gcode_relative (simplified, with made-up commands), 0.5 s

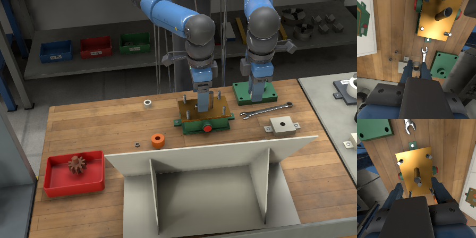R 498 4 90, 1 0 -100, 99 11 1, 77. L 520 156 115, 0 0 -100, -99 -11 0, 23. Base. Camera 1353 -45 839, -72 -1 -70, 2 100 -4

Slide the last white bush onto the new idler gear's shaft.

T1 G91 G1 X-42.4 Y-96.5 Z-12.2 A-0.1 B0.0 C0.0 S39.3
T2 G91 G1 X-13.7 Y-92.2 Z19.5 A0.0 B0.0 C0.0 S0.2
